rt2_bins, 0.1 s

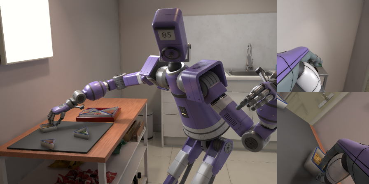R 582 -554 42, 32 -22 -92, 95 10 30, 8, tips 15 35 124, 21 58 126, 4 58 125, -13 59 121. L 235 517 323, 78 -32 -54, -57 -71 -41, 96, tips 15 12 123, 21 -106 124, 4 -106 125, -13 -107 122. Base. Camera 991 1087 550, -52 -83 -20, -85 53 -3

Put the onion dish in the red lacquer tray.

0 128 128 128 128 128 128 255 128 128 128 128 127 128 128 127 128 128 127 128 128 128 128 128 128 128 0 128 128 128 128 128 128 128 128 128 128 128 128 128 128 128
